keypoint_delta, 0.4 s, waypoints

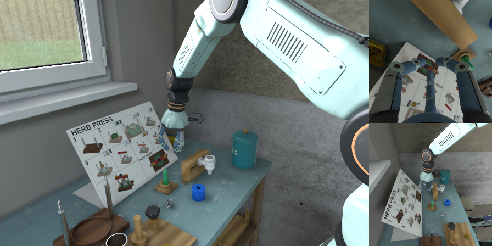R -50 396 809, -12 99 6, -45 0 -89, 26, tips 0 -21 146, 18 11 147, -18 11 147. Base. Camera 495, -1 35 94, 100 2 0

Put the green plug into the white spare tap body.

R478495442499502500536503481t500499500i500500500m500500500 B500500500
